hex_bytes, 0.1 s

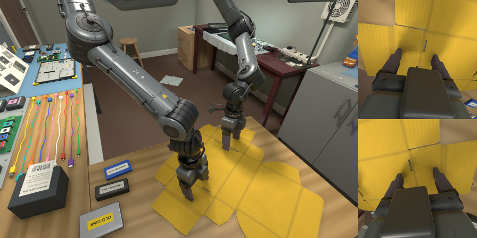R 59 566 338, 19 98 -3, -61 9 -79, 80. L 214 566 538, 7 98 -18, -64 -9 -76, 80. Base. Camera 1437, 0 64 77, 100 0 0

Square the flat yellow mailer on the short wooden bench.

7907F77ED7ED8108B326283F7FF8107E97EC8AB262800800800
